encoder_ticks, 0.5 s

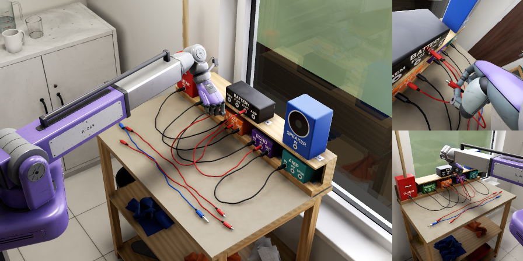R joints -31 92 221 -32 -96 99, 703 279 997, 0 8 -100, 34 -94 -8, 0, tips 18 38 104, 19 56 103, 7 33 70, -8 29 64, -17 31 56. Torso joints 683. Base. Camera 221 -1122 2053, 22 76 -61, 96 -28 0
1696,3095,221,1681,951,3176,0,18,38,104,19,56,103,7,33,70,-8,29,64,-17,31,56,683,0,0,2048

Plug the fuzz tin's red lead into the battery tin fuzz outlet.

1695,3090,229,1678,952,3185,0,22,63,84,24,36,86,7,33,70,-8,29,63,-17,31,57,683,0,0,2048
